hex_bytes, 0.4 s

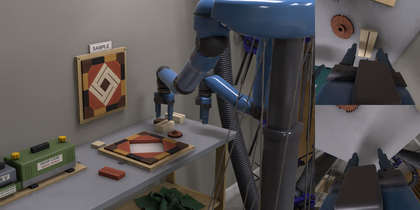R 232 778 2242, -2 100 1, -9 -1 100, 59. L 35 777 2285, 0 100 0, -80 0 60, 63. Base. Camera 852, 0 30 95, 100 0 0

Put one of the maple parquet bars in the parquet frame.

8008008008008008005FC7EB7EA90B8187F081D54D800800800
